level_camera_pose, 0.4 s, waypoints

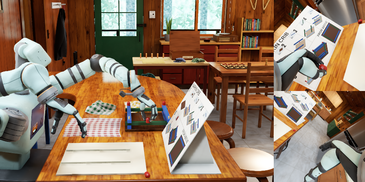R -210 384 1004, 0 100 0, 98 0 -20, 81, tips 13 -10 103, 18 89 104, 3 90 105. L 51 506 1486, 1 100 0, -92 1 40, 12, tips 13 -25 105, 18 -50 105, 3 -49 105. Base. Camera 1626, 0 24 97, 100 0 0
R448596501500600500598500480081t500500500i500500500m500500500 L513627622501600500408501540012t500500500i500500500m500500500 B500500500

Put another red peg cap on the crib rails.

L528625658501600500401501517000t502493499i499505498
